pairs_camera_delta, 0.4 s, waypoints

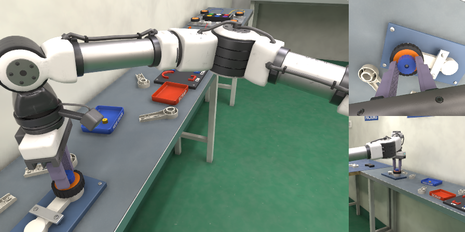R -207 111 485, 3 82 57, 13 56 -82, 29. Camera 424, -3 -82 -56

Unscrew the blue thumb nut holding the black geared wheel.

position x=+1 y=+1 z=-1 grip=+15
